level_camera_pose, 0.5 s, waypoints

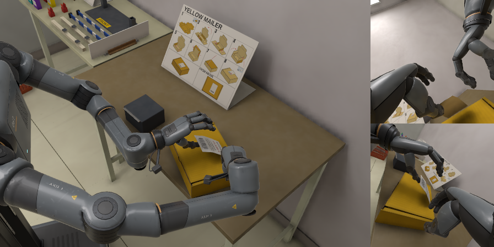R 130 878 651, 1 98 21, 0 -21 98, 33, tips 17 22 123, 26 72 124, 6 71 124, -15 72 121. L 58 833 752, 77 55 31, -51 83 -21, 64, tips 17 -6 123, 27 -86 125, 6 -86 124, -16 -86 121. Base. Camera 1833, 0 72 69, 100 0 0
R532719413501598521500479598033t500500500i500500500m500500500r500500500 L514708438577555531449583479064t500500500i500500500m500500500r500500500 B500500500

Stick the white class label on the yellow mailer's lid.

L514710438577555532449583478065t499501500
